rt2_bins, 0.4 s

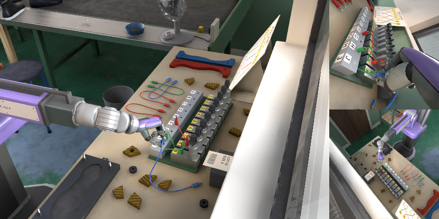R 736 161 125, 50 4 -86, 33 92 23, 0, tips 19 38 122, 16 62 122, 7 33 73, -8 29 67, -17 31 58. Base. Camera 1142 -647 962, -34 71 -61, 92 40 -4

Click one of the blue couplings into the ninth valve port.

0 106 152 121 80 88 170 255 128 128 128 128 128 128 128 128 128 128 128 128 128 128 128 128 128 128
